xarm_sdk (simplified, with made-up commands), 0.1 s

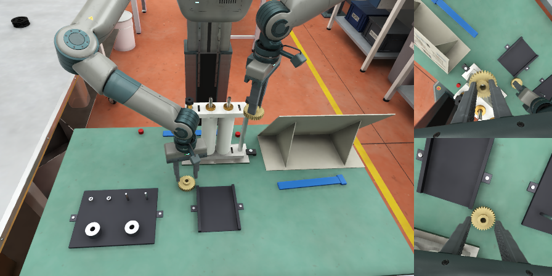R 582 -119 818, 0 0 -100, 17 -98 0, 52. L 522 92 1083, 1 0 -100, 80 -60 1, 26. Base. Camera 1111 -111 1602, -67 7 -74, 7 100 4
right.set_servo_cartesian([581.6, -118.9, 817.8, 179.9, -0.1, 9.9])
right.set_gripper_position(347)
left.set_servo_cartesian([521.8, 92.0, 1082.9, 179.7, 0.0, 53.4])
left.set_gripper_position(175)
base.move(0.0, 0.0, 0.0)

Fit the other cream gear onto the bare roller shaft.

right.set_servo_cartesian([581.7, -119.0, 817.8, 179.9, -0.1, 9.9])
left.set_servo_cartesian([479.7, 67.4, 1095.1, 179.7, 0.0, 58.4])
left.set_gripper_position(0)
